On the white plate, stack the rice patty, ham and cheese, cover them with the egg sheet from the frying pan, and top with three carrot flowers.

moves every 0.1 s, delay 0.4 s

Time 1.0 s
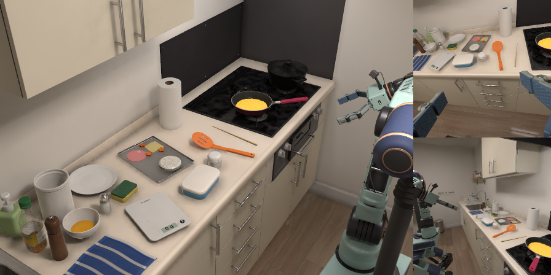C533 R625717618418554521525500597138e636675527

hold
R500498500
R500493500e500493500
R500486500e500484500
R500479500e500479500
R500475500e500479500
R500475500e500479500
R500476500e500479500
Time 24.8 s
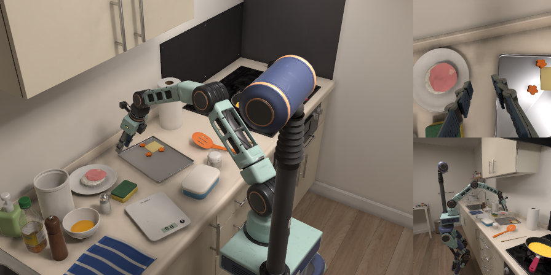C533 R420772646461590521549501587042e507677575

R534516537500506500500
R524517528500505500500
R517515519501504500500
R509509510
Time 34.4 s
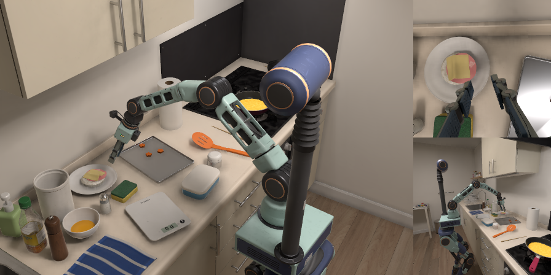C533 R412776634458590512528500596040e511677584

B501472500
B501476500
B501481500
B500487500
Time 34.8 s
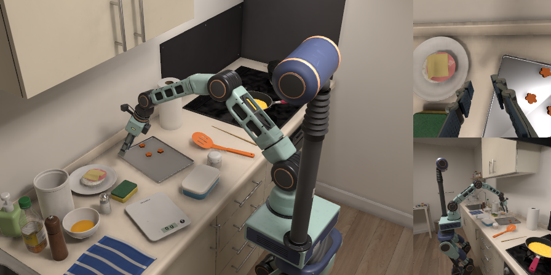C533 R420776646458590512528500596040e519677596

B500492500
hold
hold
hold
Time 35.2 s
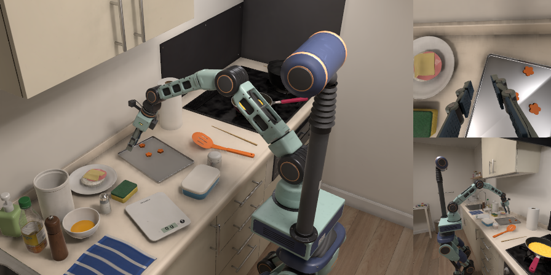C533 R425776653458590512528500596040e524677603

hold
hold
hold
R503486502500501500500
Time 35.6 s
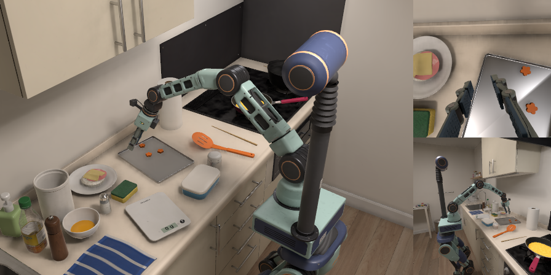C533 R425776653458590512528500596040e525677604

R509472506500502500506
R521465515499505501500
R531469524498508501508
R538476530498509501500
R540482531499508501504
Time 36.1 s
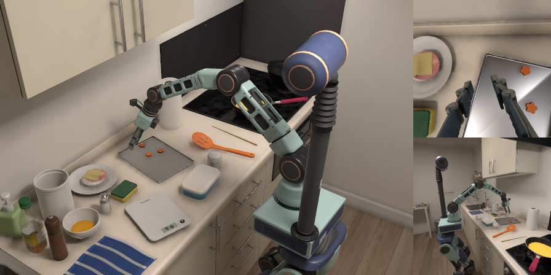C533 R426772654458590513529500596040e527674603

R541488533499509501500
R542492533499510502505
R543495533498512502500e523492507
R543496534498513502505e521494507
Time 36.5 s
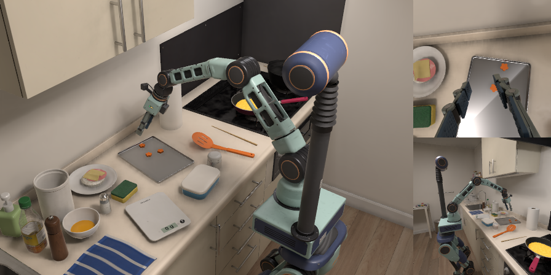C533 R440760664458589516539502592051e537666603

R543498534498512501500e518495507
R543499534499511501504e517497507
R542500533499510501500
R543501534499510501504
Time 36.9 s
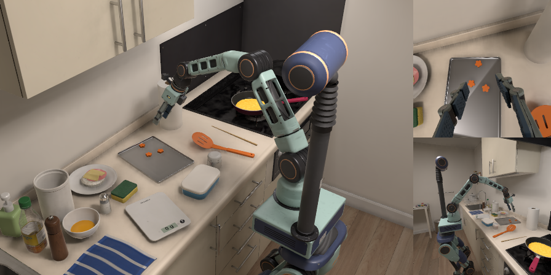C533 R459757678458588521553506584060e547662605

R543501535499511502500
R543501534498510502505
R543501533498510501500
R542501533499510501504
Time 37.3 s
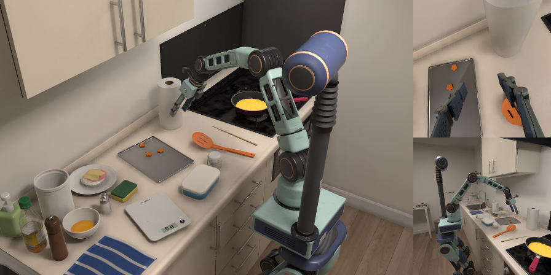C533 R477756693460588526566508574069e554662608

R543501534499511501500
R543500534499510501504e515506514
R543501533499510502500
R544500534499511502505
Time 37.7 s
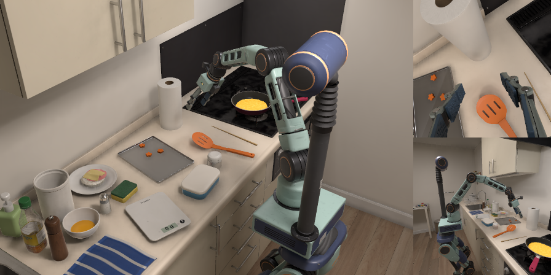C533 R496757707462588529577512563079e560663613

R543501534499511502500
R543501534499512501506
R543502534499513502500
R542501534498513502503
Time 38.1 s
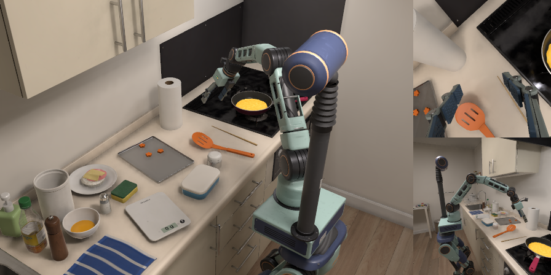C533 R515757721464587534585515550087e566666619

R543502534499511502500
R542502533500508501500
R535503527500505501500
R524503519500504500500
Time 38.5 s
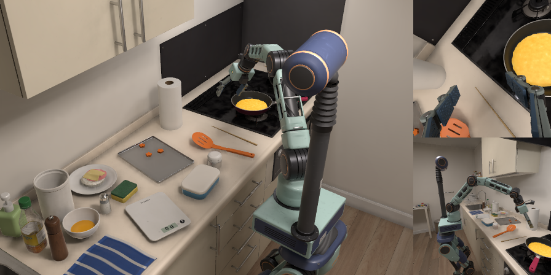C533 R534758736468587538592519534098e570673626

R512503510
hold
R500500500
hold
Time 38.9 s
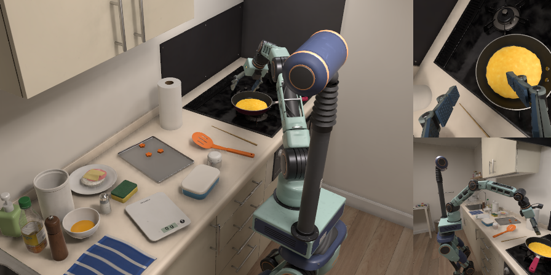C533 R550759748471587539595521523099e575683634

R499502501500500501500
R494513505499500504500
R488527510498500507497
R486536512498499509500
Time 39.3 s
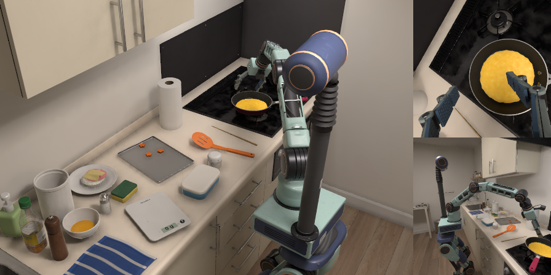C533 R552759750472587540595520522099e575683634

R487538511498499509500
R493533507
R496528503500500502500e506516506
R498519501
